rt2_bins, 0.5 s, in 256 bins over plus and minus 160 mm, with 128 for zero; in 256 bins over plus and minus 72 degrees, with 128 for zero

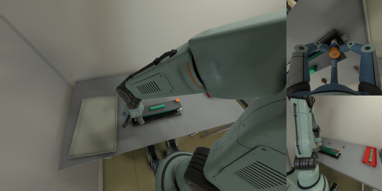R 258 187 81, 0 1 -100, 91 43 0, 31, tips 0 -24 133, 20 12 132, -20 12 133. Base. Head -14 56. Camera 51 193 591, 54 -14 -83, -24 -97 0

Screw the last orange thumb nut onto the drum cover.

0 128 128 128 127 127 234 200 128 128 128 128 128 128 128 128 128 128 128 128 128 128
